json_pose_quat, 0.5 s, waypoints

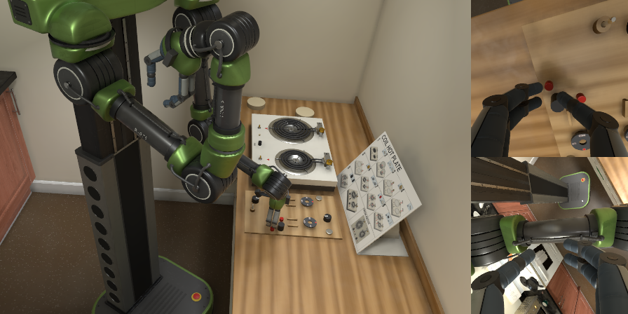R 303 -215 1597, -47 -1 -88, 88 0 -47, 40, tips 0 -29 145, 12 28 146, -12 28 146. L 451 202 917, 1 -3 -100, -19 98 -3, 20, tips 0 19 145, 12 -18 146, -12 -18 146. Base. Camera 830 -824 2049, -38 69 -62, 85 52 6
{"right": {"position": [0.303, -0.215, 1.597], "rotation": [0.167, -0.686, -0.687, 0.174], "gripper": 0.040, "thumb": [0.000, -0.029, 0.145], "index": [0.012, 0.028, 0.146], "middle": [-0.012, 0.028, 0.146]}, "left": {"position": [0.451, 0.202, 0.917], "rotation": [0.001, -0.095, 0.995, -0.017], "gripper": 0.020, "thumb": [0.000, 0.019, 0.145], "index": [0.012, -0.018, 0.146], "middle": [-0.012, -0.018, 0.146]}, "base": [0.000, 0.000, 0.000]}

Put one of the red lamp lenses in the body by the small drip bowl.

{"left": {"position": [0.450, 0.203, 0.887], "index": [0.012, -0.019, 0.146]}}
